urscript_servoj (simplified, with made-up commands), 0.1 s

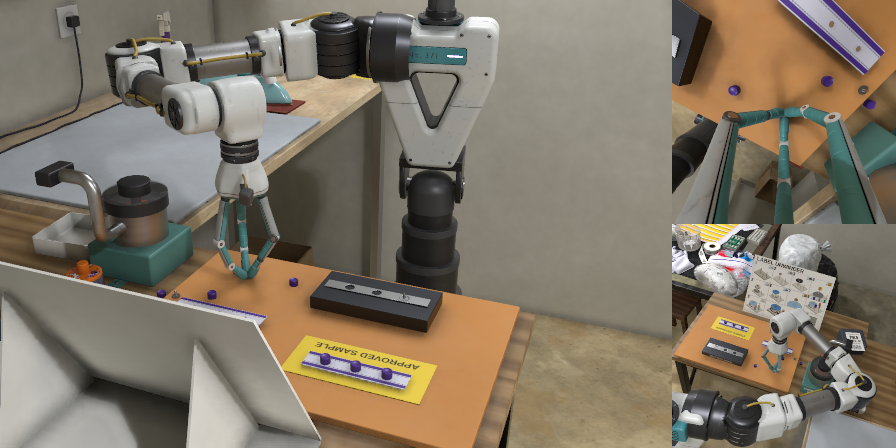R joints 85 66 -80 113 -93 93 -39, 448 -264 27, 0 0 -100, -8 -100 0, 1, tips 0 -6 200, 5 3 200, -8 5 200. Torso joints 301. Camera 1480 133 628, -88 -21 -42, -23 97 0
servoj([1.4873, 1.1557, -1.4000, 1.9740, -1.6232, 1.6185, -0.6753])
rq_move(253)
set_thumb([0.000, -0.006, 0.200])
set_index([0.005, 0.003, 0.200])
set_middle([-0.008, 0.005, 0.200])
set_torso([0.301])

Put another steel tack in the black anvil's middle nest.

servoj([1.4928, 1.1562, -1.3968, 1.9743, -1.6178, 1.6254, -0.6753])
rq_move(255)
set_thumb([0.000, -0.002, 0.199])
set_index([0.000, 0.000, 0.198])
set_middle([-0.003, 0.002, 0.197])
